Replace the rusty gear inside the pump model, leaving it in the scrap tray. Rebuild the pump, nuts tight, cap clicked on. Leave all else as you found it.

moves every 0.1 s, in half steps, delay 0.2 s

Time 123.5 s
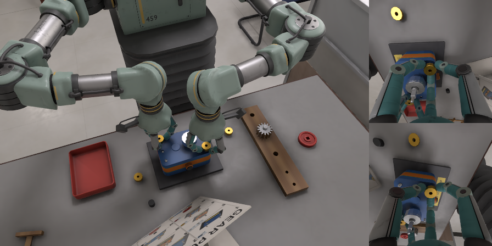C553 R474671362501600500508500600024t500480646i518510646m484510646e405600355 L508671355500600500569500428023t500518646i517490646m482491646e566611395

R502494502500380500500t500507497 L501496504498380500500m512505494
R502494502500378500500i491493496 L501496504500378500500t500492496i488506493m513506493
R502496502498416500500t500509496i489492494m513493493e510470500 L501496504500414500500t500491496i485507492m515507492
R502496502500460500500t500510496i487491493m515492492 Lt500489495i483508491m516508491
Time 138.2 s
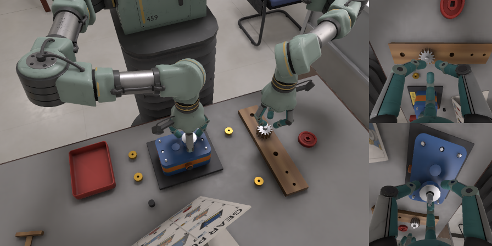C553 R496669360500600500495500600043t500471646i526515647m474515646e427597353 L557669374499600500574500433022t500519647i516491646m484490647e604608427

Rt500524488i471483482m529483482
Rt500531483i464479473m537479473
Rm536479474
R498492502t500529484i465480474
R498476502
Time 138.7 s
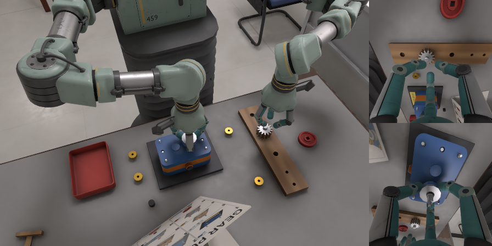C553 R496669360500600500495500600035t500474645i522513645m478513645e427597353 L557669374499600500574500433022t500519647i516491646m484490647e604608427

R498458502
R498438502
R498428502
R498420502
R498422502
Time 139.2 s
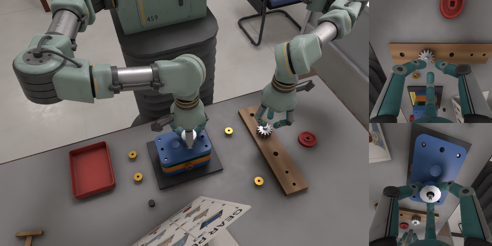C553 R496664360500600500495500600035t500474645i522513645m478513645e427594354 L557669374499600500574500433022t500519647i516491646m484490647e604608427

R498432502
R498446500
R496464503
hold
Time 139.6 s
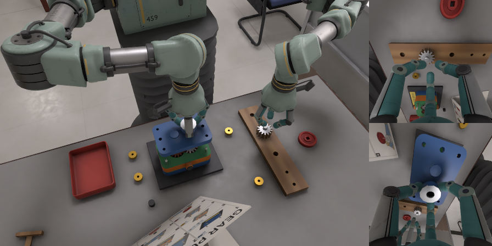C553 R496651360500600500495500600035t500474645i522513645m478513645e426585355 L557669374499600500574500433022t500519647i516491646m484490647e604608427

hold
hold
R486492490
R470488475498502500500
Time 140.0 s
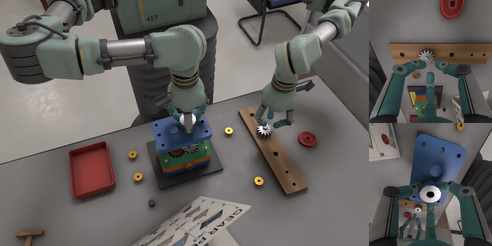C553 R496647360500600500495500600035t500474645i522513645m478513645e426583355 L557669374499600500574500433022t500519647i516491646m484490647e604608427

R444484452
R423482436
R404482418
R392488408
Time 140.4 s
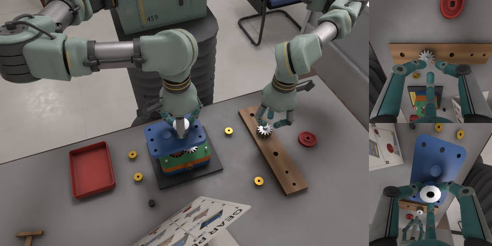C553 R490646354500600500496500600035t500474645i522513645m478513645e421582355 L557669374499600500574500433022t500519647i516491646m484490647e604608427

R389508405
R392534408498500502500
R396556412
R401566415
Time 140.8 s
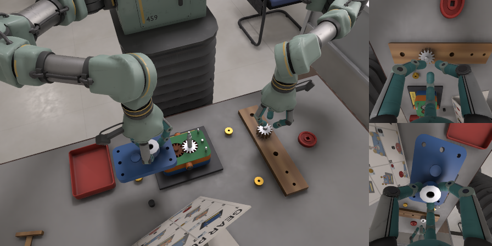C553 R470647337501600500496500600035t500474645i522513645m478513645e404582358 L556669374499600500574500433022t500519647i516491646m484490647e604608427

R406574418
R413580425
R434584444
R458584466
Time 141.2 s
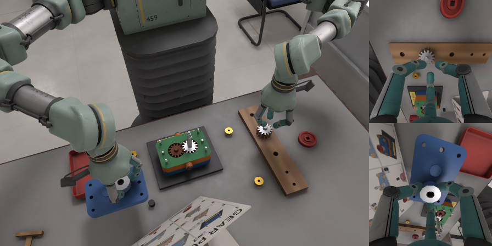C553 R452661321500600500496500600035t500474645i522513645m478513645e394590359 L556669374499600500574500433022t500519647i516491646m484490647e604608427

R482576487
R496562499
R502542502i465479474m534478474
R503526504
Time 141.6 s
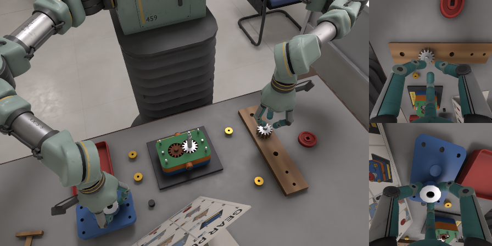C553 R444677314500600500496500600035t500474645i522513645m478513645e392600359 L556669374499600500574500433022t500519647i516491646m484490647e604608427

R500514502
R501508504
hold
R501500504500502500500t500522490i473483483m528483483
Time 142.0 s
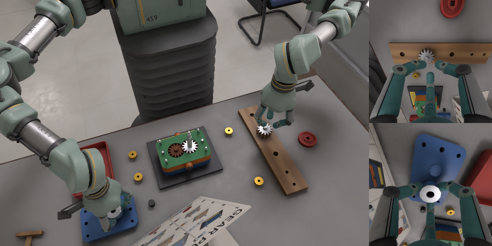C553 R444684314500600500496500600035t500474645i522513645m478513645e392604359 L556669374499600500574500433022t500519647i516491646m484490647e604608427

Rt500508497i490494496m510494496
Rt500499500i500501500m499500500
Rt500498500i501501500m498501500
Rt500497500i502502500m498501500
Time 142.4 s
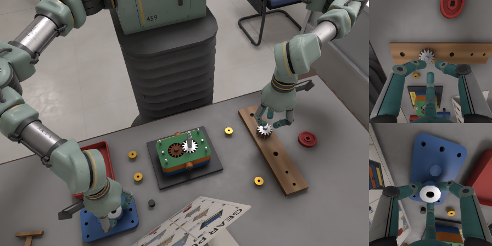C553 R445684314500600500497500600037t500473645i523513646m477513645e393605359 L556669374499600500574500433022t500519647i516491646m484490647e604608427

Rt500497500i503502500m497501500
Rt500494500i506504500m494503500
Rt500496501m495503501
R500494502t500497501i504502501m496503501
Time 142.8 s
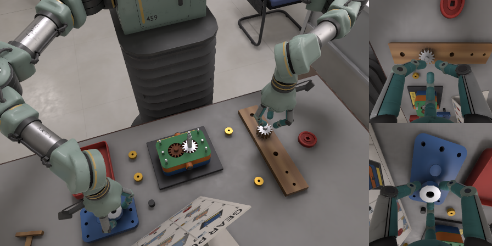C553 R445684314500600500497500600044t500469645i526515646m474515645e393605359 L556669374499600500574500433022t500519647i516491646m484490647e604608427

R500478502i502501501
R503458506500498500500t500503501i498499501m503499501
R520434525500488500500t500511500i490494500m510494500
R545420549500474500500t500512500i489494500m510494500
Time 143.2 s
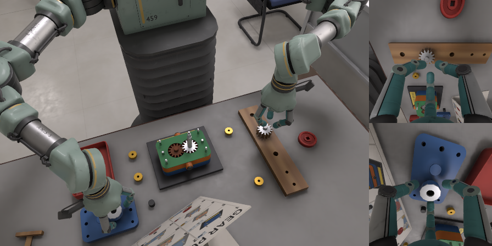C553 R445682314500600500497500600054t500465646i531518647m470518646e393604359 L556669374499600500574500433022t500519647i516491646m484490647e604608427

R573418577500460500500t500512500i489494500m511494500
R591424597500450500500t500504499i495497498m505497498
R601432607500446500500t500515494i482490491m518489491e551448490
R603438609500444500500t500504499i495497498m505497498e563452488
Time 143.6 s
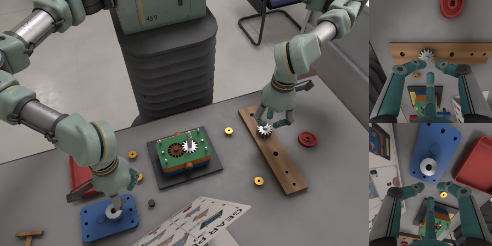C553 R454669324500600499479501598028t500479647i520511647m481511647e393596359 L556669374499600500574500433022t500519647i516491646m484490647e604608427

R600446605500444500500t500513494i484491492m516491492
R595456600502448500500t500494504i506504505m493504505
R581468588502454500500t500494503
R567478572502462500500
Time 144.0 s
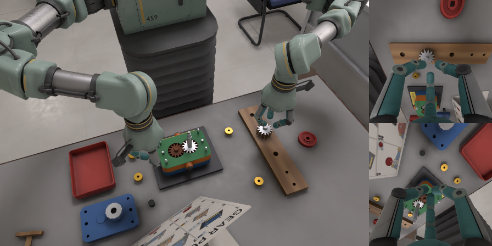C553 R473658343500600499446501584002t500489642i507504641m493504641e403587357 L557669374499600500574500433022t500519647i516491646m484490647e604608427

R547490551500474500500
R530500536500482500500
R515504518i501500500
hold
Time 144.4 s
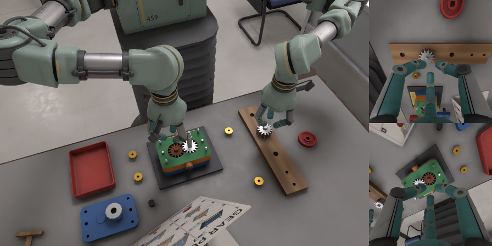C553 R485655355500600499429501570021t500481646i516510647m484509647e415584356 L557669374499600500574500433022t500519647i516491646m484490647e604608427

R498500502
hold
hold
R498516502 L495510509
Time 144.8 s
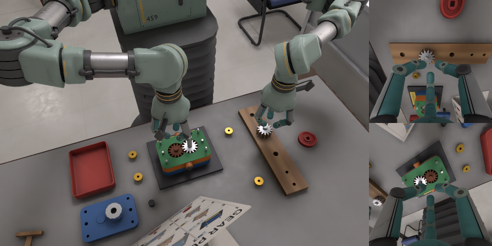C553 R486656357500600499427501568022t500481647i516509647m484509647e417584355 L557669374499600500574500433022t500519647i516491646m484490647e604608427

R498538502 L494522513
R498564502502500500500 L492532515
R498576502 L494532513500500498500
R496572503 L495530509
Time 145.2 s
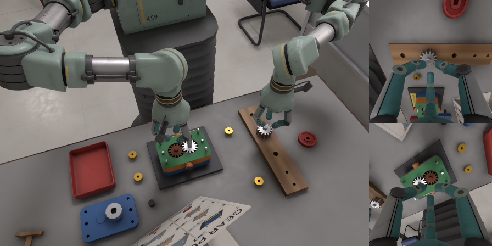C553 R486660357500600499427501568022t500481647i516509647m484509647e417586355 L556672375499600500574500433022t500519647i516491646m484490647e604610427

R496558503 L497526507
R498538502500500498500 L497520505
R498526502t500504500i496498500m504498500 L497516505t500496500i497502500m503502500
Rt500505500i496497500m505497500 L498508502t500495500i496502500m504503500
